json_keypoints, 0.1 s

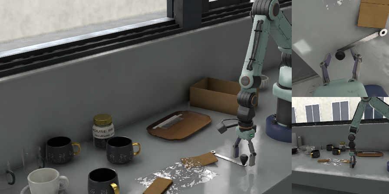R 307 77 27, 0 0 -100, 0 -100 0, 58. Camera 1290 1015 731, -52 -78 -35, -83 56 -3
{"arm": {"points": [306.9, 77.2, 146.8, 306.9, 116.2, 26.8, 306.8, 38.2, 26.9]}}

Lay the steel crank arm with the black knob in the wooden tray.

{"arm": {"points": [306.8, 77.1, 147.0, 306.8, 98.0, 27.1, 306.8, 56.1, 27.0]}}
